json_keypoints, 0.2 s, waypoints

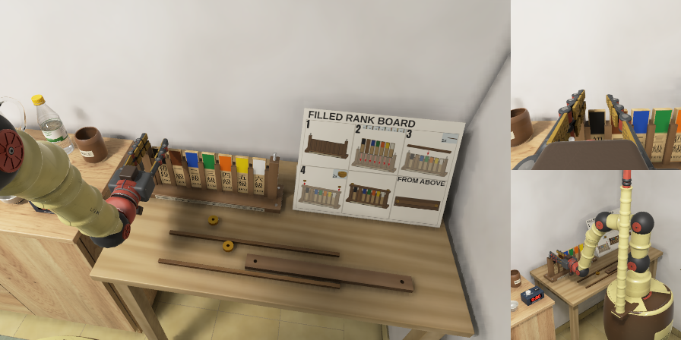R 682 64 975, 100 0 0, 0 -100 1, 44. Base. Camera 21 -310 1605, 69 10 -72, 15 -99 0
{"arm": {"points": [561.6, 64.5, 974.7, 681.6, 96.3, 974.7, 681.5, 32.4, 975.6]}, "base": [0.0, 0.0, 0.000]}

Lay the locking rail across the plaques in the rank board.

{"arm": {"points": [557.4, 63.8, 978.0, 677.4, 95.8, 978.3, 677.4, 31.9, 979.5]}, "base": [-0.1, -0.6, 0.001]}
